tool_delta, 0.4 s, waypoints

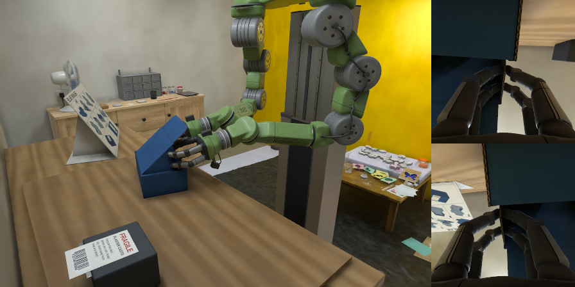R -200 321 942, -93 21 -31, 31 -4 -95, 0, tips 18 -9 146, 18 4 145, -18 7 146, -18 -6 146. L -133 319 759, -91 21 -35, 37 4 -93, 0, tips 18 7 146, 18 -6 146, -18 -8 146, -18 5 146. Base. Camera 442, -1 34 94, 100 2 0

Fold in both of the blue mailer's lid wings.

R500499491500501500500t500498500i500501500m500502500r500499500 L501500502500500500500t500482491i500524486m500523486r500479488 B500500500
